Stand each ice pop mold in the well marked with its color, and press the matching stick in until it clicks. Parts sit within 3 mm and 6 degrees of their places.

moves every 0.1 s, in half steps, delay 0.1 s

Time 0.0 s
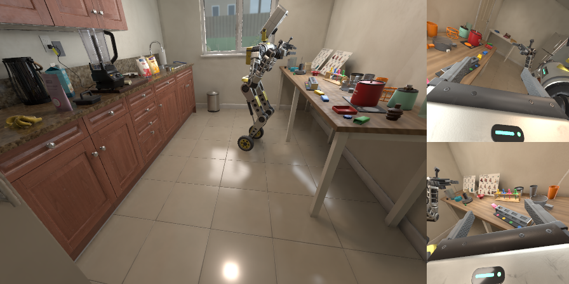C530 R662532676588507547547495412110e586591673 L705526785498507400403476501110e669583853

hold
B500500497
B500500491
B500500482
B500500472
B500500463
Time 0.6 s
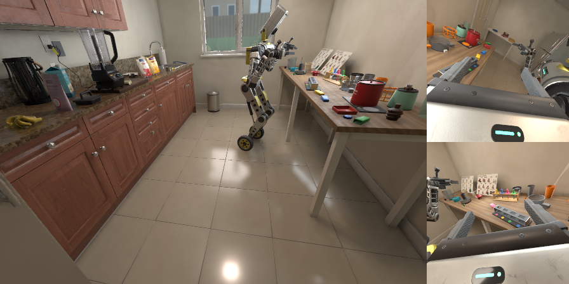C530 R657532674590507542543495410110e581591675 L706526780492507401403476506110e674583850

L500500498 B500500455
R498500498 B500500447
B500500441
B500500435
B500500430
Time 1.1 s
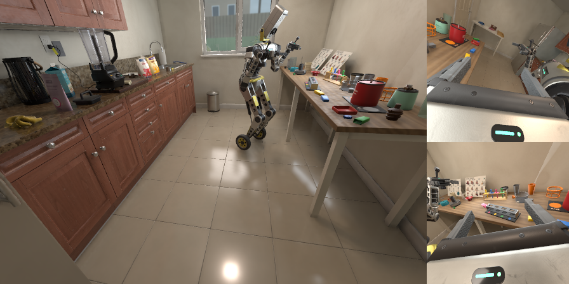C530 R637532668597507522523495403110e564591685 L707526762472507404406476526110e691583837

B500500426
B500500423
B500500421
B500500420
B500500421
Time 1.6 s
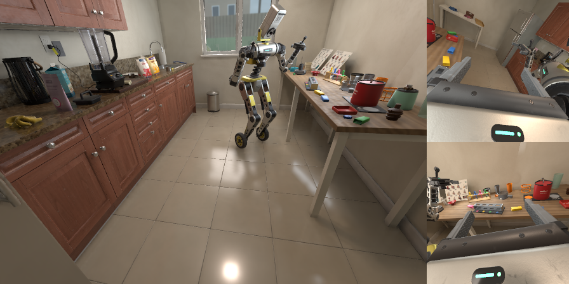C530 R608532666599507493493495400110e543591705 L702526735445507417418476553110e709583812

B500500423
L500500500 B500500425
B500500428
B500500433
B500500439
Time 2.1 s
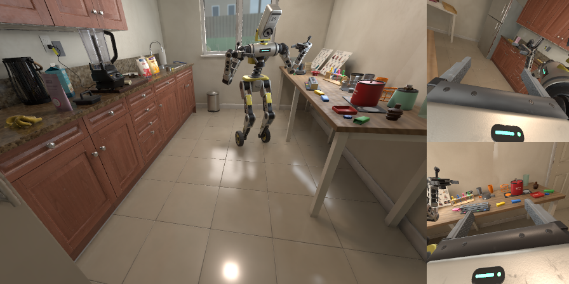C530 R579532674592507463463495407110e529591728 L690526711422507438438476575110e719583785

B500500445
B500500453
B500500461
R502500500 B500500469
B500500477
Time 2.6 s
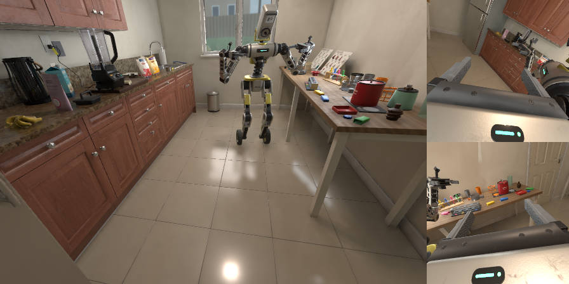C530 R566532681586507449450495414110e524591744 L681526701414507450450476583110e721583767

B500500487
R502500500 L502500502 B501500495
B505500499
B511500499
B519500497
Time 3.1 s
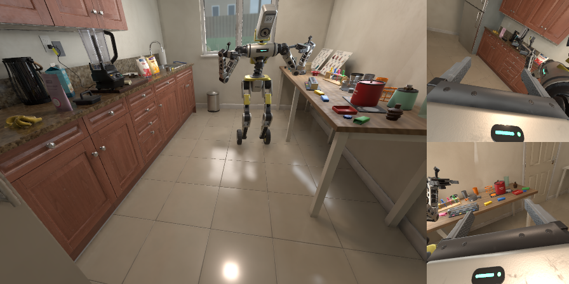C530 R564532679585507447447495415110e524591744 L680526697412507452452476584110e721583763

B527500495
B534500494
B540500493
B545499492
B550499491
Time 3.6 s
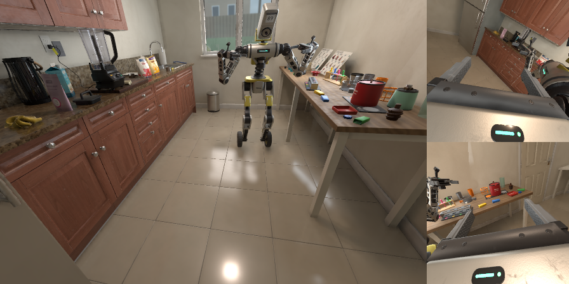C530 R561532662583507445445495416110e522591727 L677526677411507454454476585110e720583741

B555500490
R500500498 B560500489
B564499488
B566499488
B568499488
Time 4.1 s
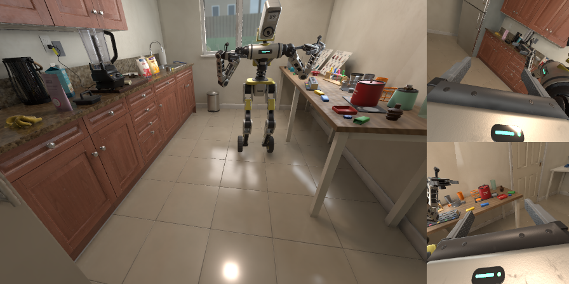C530 R555532631581507442442495419110e519591697 L671526641409507458458476587110e717583703

B569499488
B570499487
B570499487
B569499488
B567500488
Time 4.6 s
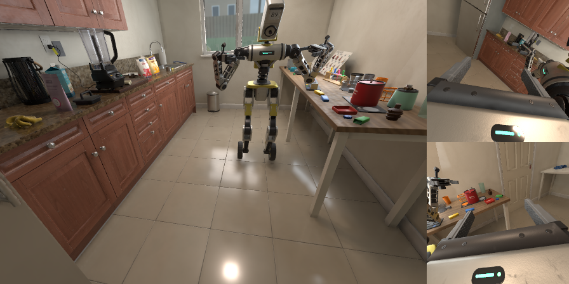C530 R545532592578507437438495422110e513591664 L661526595407507463462476589110e711583659

B565500488
B562499489
B558499490
B553500491
B548500491
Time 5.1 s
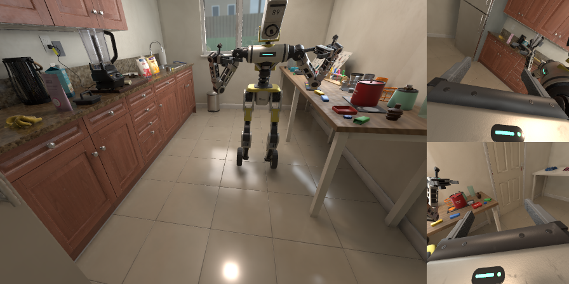C530 R536532565575507435435495424110e506591635 L653526564406507467466476591110e704583622

B542500492
B536499493
B530499495
B523500496
B516501497
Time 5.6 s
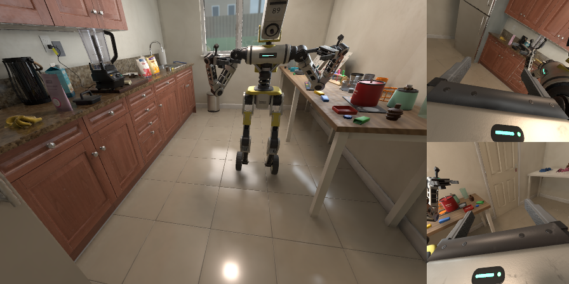C530 R530533548574507433433495426110e502591618 L647526544405507469468476592110e700583601

B509500498
hold
hold
hold
hold
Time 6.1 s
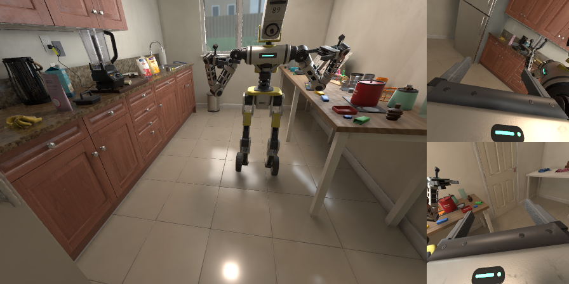C530 R530532546574507433433495426110e502591617 L647526542405507469468476592110e699583599

hold
hold
L500510488502502498500
L498524474505506495500
L491544451513512488500
L484562431520518481500
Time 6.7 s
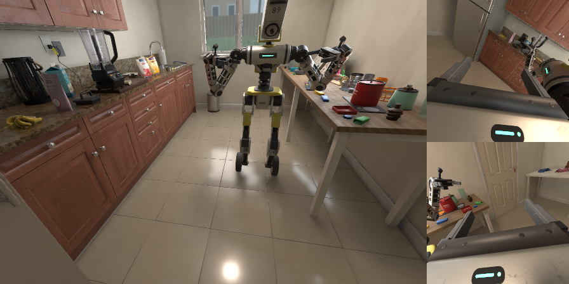C530 R530532546574507433433495426110e502591617 L646532536404513475472473592110e702581596

L481576422524524472500
L481580424528528466460
L487572435526524466460
L491560449522520469468
L492552459518520471500e536382437
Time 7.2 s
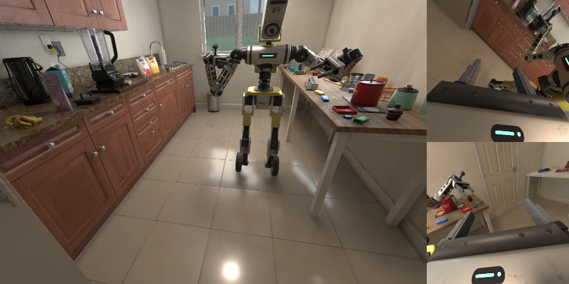C530 R530532546573507432433495426110e502591617 L642551518409542504484457589066e716558577

L495540466515514476500e523390446
L503530475509508481500e507432463
L503524481506506485500e493476465
L502524482506506485500e485510464
L500524482506508485500
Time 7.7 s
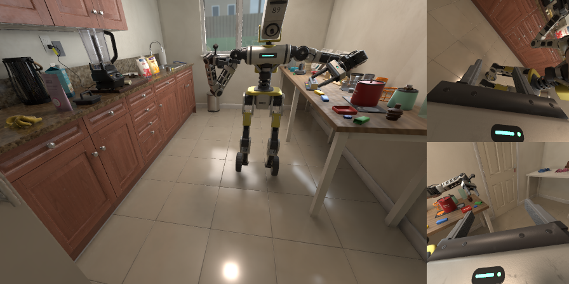C530 R530532546573507433433495426110e502591617 L642560511419557518484451586066e717544565

L500524482508508485500
L503530477509510481500
L507554463511516466500
L511576450513522450500e427522409
L519586447510522442500e432492415
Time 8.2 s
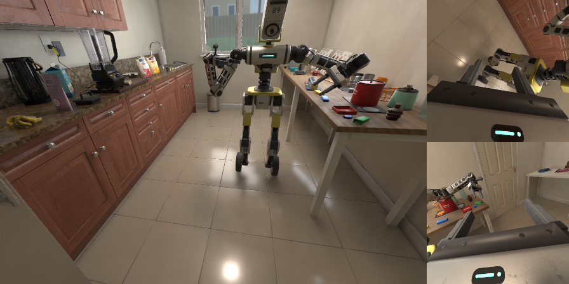C530 R530532546573507432433495426110e502591617 L644575501446576536481447583066e704553547

L535588449504520441500e446474433
L560588453498518442500e465462452
L581584457494514442500e479456467
L606566463490508443500e494466485
L621546469488502445500
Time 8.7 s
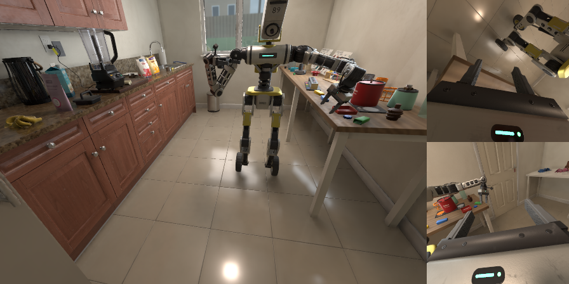C530 R530532546573507433433495426110e502591617 L665596489499592538466464587066e695544534

L623524473488498445500
L616506474488494445500
L597494474487492447500
L578492479485492452500
L550494485487496465500
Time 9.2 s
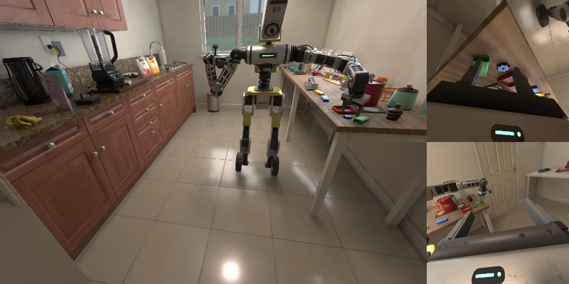C530 R530532546573507433433495426110e502591617 L690596483538587530450492586066e695541533

L527496492491498481500
L512498496495500491500
hold
hold
hold
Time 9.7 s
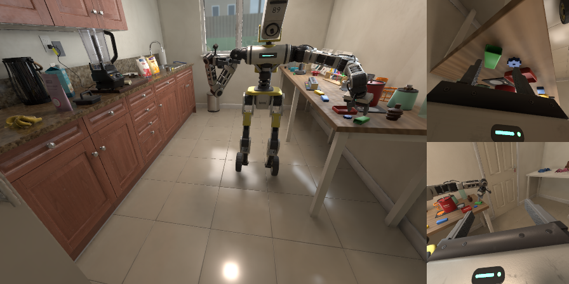C530 R530532546574507433433495426110e502591617 L694596482546585527449500586066e695540534

hold
L505508495
L513518492500502500500
L521534493500504500500
L530548498
L531548506
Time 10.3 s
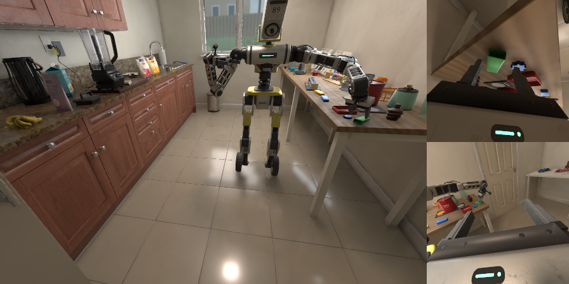C530 R530532546574507433433495426110e502591617 L699604481546585526451500587066e695543534

L528540512
L519526509
L511514505
L504506501
hold
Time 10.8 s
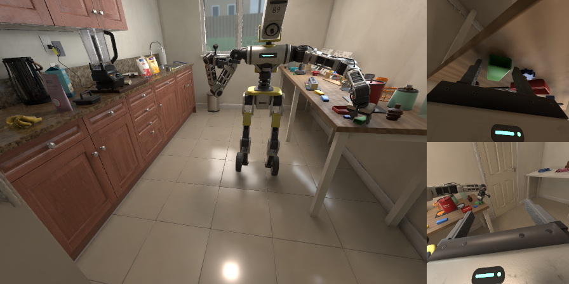C530 R530532546574507433433495426110e502591617 L703610483546585526451500587066e696545536

hold
L500500500500500500466
hold
hold
hold
hold
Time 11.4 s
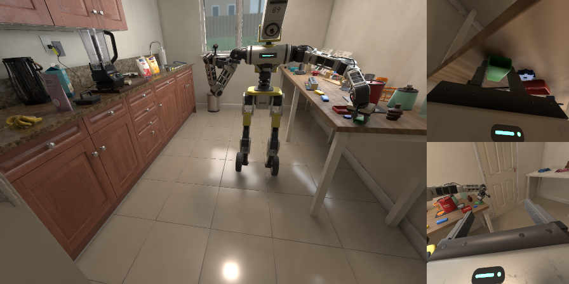C530 R530532546574507433433495426110e502591617 L703610483546585526451500587043e696545536

hold
L500488500
L500474500500504500500
L502466498497522494500
L505466495496540488500
L505472493494552487500
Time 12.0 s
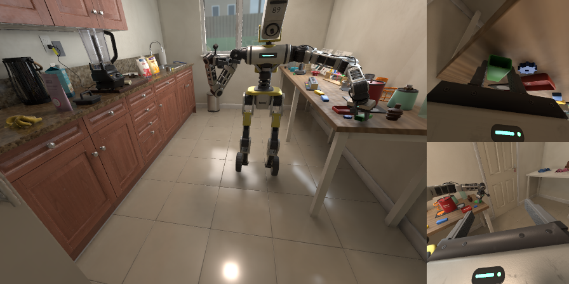C530 R530532546574507433433495426110e502591617 L704602482555582513471504596043e700542539

L505478491490556485500
L503480492484556486500
L501478492480556489500
L499478492477556493500
L497476492473554498500
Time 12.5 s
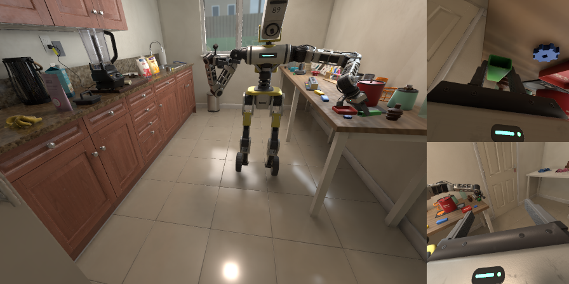C530 R530532546574507433433495426110e502591617 L704597480560575471520520596043e712537552

L493474495470552504500
L490470499467550511500
L488466502467544521500
L484464504466538531500
L481462509470528543500
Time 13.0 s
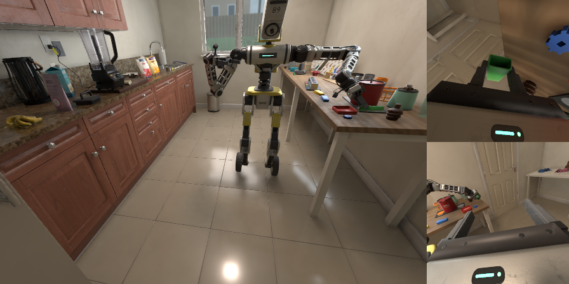C530 R530532546574507433433495426110e502591617 L701588480528564428552553567043e722527575

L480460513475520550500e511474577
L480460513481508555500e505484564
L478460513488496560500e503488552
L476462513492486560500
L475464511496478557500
